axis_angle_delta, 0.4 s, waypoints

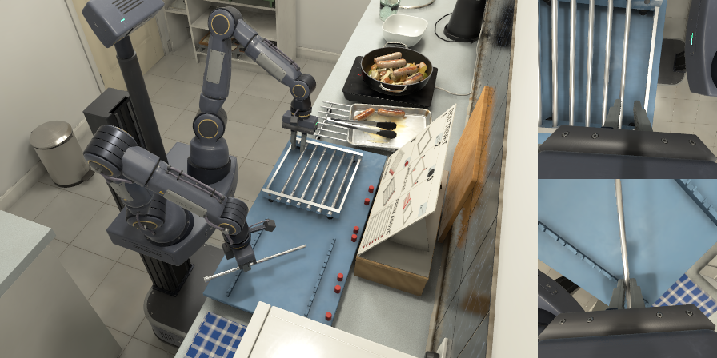R 388 -239 116, 5 5 -100, 69 -72 0, 9. L 368 246 131, 0 -20 -98, -100 1 0, 22. Base. Camera 744 -814 1164, -29 62 -73, 92 38 -5

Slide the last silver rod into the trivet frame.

right position: -2.7 4.0 -0.3; rotation: 0.00 0.00 1.00 26.5; gripper: 0.0
left position: -2.1 -8.0 -0.3; rotation: -0.88 0.48 -0.07 0.1
base: 0.0 0.0 0.0
